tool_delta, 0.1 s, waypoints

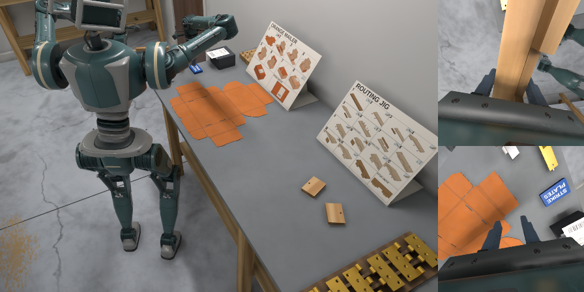R -152 917 1574, 1 100 0, -3 0 100, 40. L -506 885 1596, 1 100 0, 4 0 -100, 58. Base. Camera 1064, -2 70 72, 100 2 0

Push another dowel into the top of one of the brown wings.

R501500500500501499500 L500500497499500500460 B513502511
